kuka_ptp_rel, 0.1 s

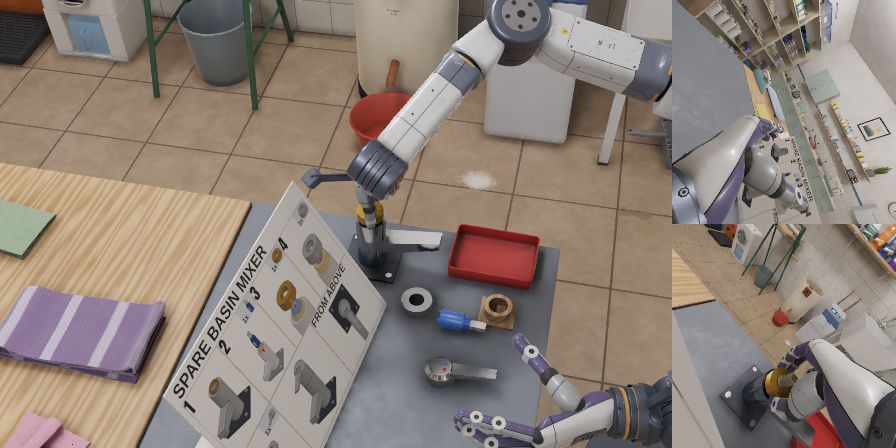R joints 108 24 -122 75 88 -99 137, 624 -259 132, 0 0 -100, -6 -100 0, 39, tips 16 19 124, 24 73 125, 6 73 124, -10 40 62, -21 40 56. L joints 16 16 10 143 22 -68 109, 520 234 337, 72 -67 15, -69 -70 18, 96, tips 15 12 123, 21 -106 124, 4 -106 125, -13 -107 122, -28 -104 102. Torso joints 647. Camera 685 781 1218, 0 -68 -73, -99 8 -7

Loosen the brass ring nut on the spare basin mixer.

R: PTP_REL {A1 1.04, A2 3.08, A3 -0.07, A4 4.89, A5 -4.48, A6 4.63, A7 -6.84}
R: GRIP(23.4)
R: SET_ring({ring_x 0.1, ring_y -0.1, ring_z -2.5})
R: SET_little({little_x -0.9, little_y 0.0, little_z -0.5})
